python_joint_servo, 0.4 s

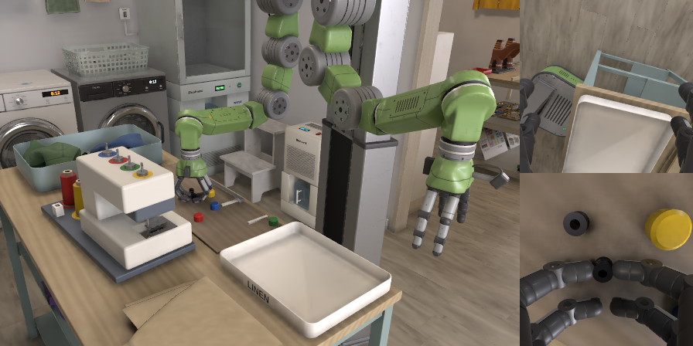R joints -17 -6 7 91 143 112 7, 395 -100 781, 0 0 -100, -89 45 0, 13, tips 19 -17 130, 18 12 130, -18 10 130, -18 -12 130. L joints 95 -21 74 60 118 150 -123, 47 587 998, 0 0 -100, 84 55 0, 126, tips 18 74 147, 18 -74 147, -18 -74 147, -18 74 147. Torso joints 805. Base. Camera 619 1169 1422, -31 -87 -39, -94 33 1
right.servo_j([-0.298, -0.102, 0.121, 1.590, 2.499, 1.962, 0.122])
right.gripper.move(0.013)
right.move_thumb(0.019, -0.017, 0.130)
right.move_index(0.018, 0.012, 0.130)
right.move_middle(-0.018, 0.010, 0.130)
right.move_ring(-0.018, -0.012, 0.130)
left.servo_j([1.658, -0.365, 1.287, 1.056, 2.068, 2.611, -2.152])
left.gripper.move(0.126)
left.move_thumb(0.018, 0.074, 0.147)
left.move_index(0.018, -0.074, 0.147)
left.move_middle(-0.018, -0.074, 0.147)
left.move_ring(-0.018, 0.074, 0.147)
torso.move(0.805)
base.move(0.000, 0.000, 0.000)

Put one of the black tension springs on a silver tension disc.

right.servo_j([-0.299, -0.117, 0.158, 1.625, 2.452, 2.048, 0.072])
right.gripper.move(0.000)
right.move_thumb(0.019, -0.005, 0.125)
right.move_index(0.018, -0.004, 0.121)
right.move_middle(-0.018, -0.005, 0.121)
right.move_ring(-0.018, 0.003, 0.122)
